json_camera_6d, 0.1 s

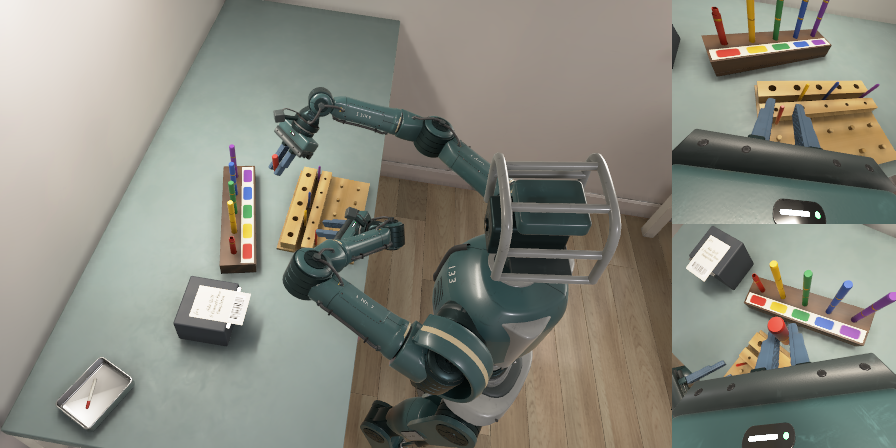R -155 -146 1367, -56 75 35, -61 -66 43, 14. L -31 12 1395, -80 -7 60, 48 -68 56, 26. Base. Camera 1219, 7 -60 -80
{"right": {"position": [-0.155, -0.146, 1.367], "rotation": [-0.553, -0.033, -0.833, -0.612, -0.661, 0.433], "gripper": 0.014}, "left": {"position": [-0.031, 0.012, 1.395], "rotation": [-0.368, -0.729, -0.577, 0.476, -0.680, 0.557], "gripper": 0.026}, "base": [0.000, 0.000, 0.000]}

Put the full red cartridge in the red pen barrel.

{"right": {"position": [-0.155, -0.146, 1.367], "rotation": [-0.553, -0.033, -0.832, -0.612, -0.661, 0.433], "gripper": 0.000}, "left": {"position": [-0.039, 0.016, 1.405], "rotation": [-0.368, -0.729, -0.576, 0.476, -0.681, 0.557], "gripper": 0.026}, "base": [0.000, 0.000, 0.000]}
